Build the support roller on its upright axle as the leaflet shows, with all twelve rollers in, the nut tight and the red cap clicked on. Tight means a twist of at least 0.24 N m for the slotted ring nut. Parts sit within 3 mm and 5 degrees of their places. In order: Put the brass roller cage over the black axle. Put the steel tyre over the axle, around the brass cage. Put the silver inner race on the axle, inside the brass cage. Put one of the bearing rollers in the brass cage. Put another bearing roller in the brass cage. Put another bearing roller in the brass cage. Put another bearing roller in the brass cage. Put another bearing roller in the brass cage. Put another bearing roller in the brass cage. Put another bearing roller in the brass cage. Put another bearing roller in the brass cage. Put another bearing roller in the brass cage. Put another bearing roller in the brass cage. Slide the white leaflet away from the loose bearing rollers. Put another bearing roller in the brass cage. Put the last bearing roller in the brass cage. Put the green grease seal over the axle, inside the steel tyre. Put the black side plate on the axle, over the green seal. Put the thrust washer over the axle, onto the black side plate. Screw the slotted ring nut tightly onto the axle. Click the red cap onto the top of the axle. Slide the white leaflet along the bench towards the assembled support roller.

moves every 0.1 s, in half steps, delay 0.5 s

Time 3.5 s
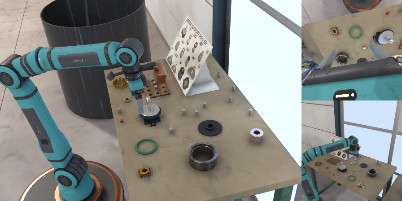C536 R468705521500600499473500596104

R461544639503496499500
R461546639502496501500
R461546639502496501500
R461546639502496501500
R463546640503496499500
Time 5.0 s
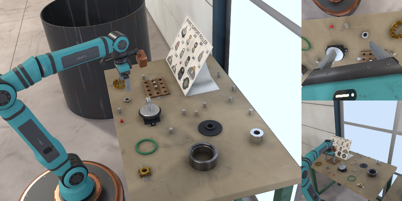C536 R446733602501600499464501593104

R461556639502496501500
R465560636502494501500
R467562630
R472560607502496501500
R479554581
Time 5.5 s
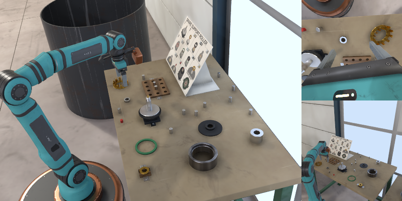C536 R439744629500600499462501592104

R488536549
hold
R497506508
hold
hold
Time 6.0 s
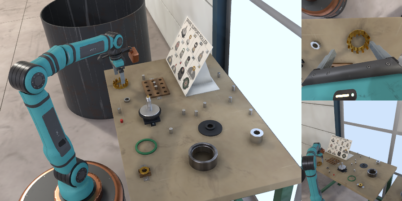C536 R433756653500600499459501591104

hold
hold
hold
R499496497
R497494495
hold
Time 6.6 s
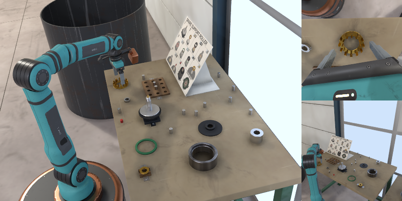C536 R432760658500600500459500591104

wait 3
R500512500
R502526501
R502538501
R503540499
R501528498
R499518497
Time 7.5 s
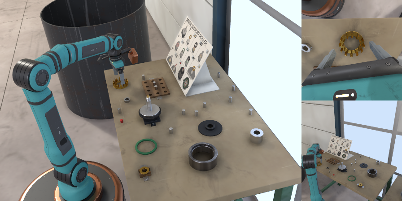C536 R432759658500600500459500591104

R499506497
hold
hold
R499498497500500500472
hold
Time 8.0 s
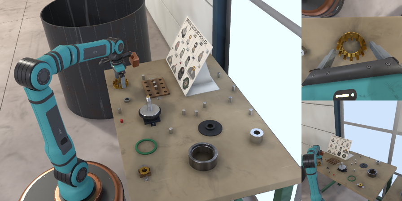C536 R432766658500600500459500591104

hold
hold
R500484494
R504458487
R515430469500504500500
R527406446501506498500
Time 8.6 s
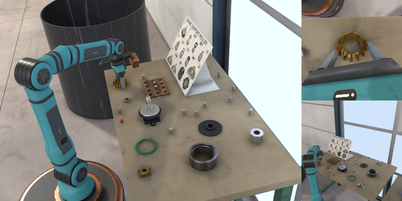C536 R432767658500600500459500591085

R539396422501508498500
R548396407500508500500
R554402396500508500500
R558408391498508499500
R557412386498508499500
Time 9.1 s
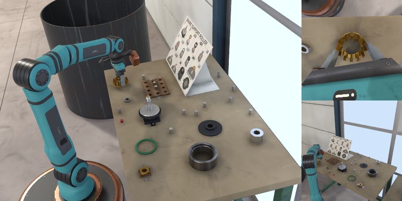C536 R433761655500600500459500591085

R559416383498508499500
R561422381498508499500
R562426379498508499500
R564432378498508499500
R566438374498508499500
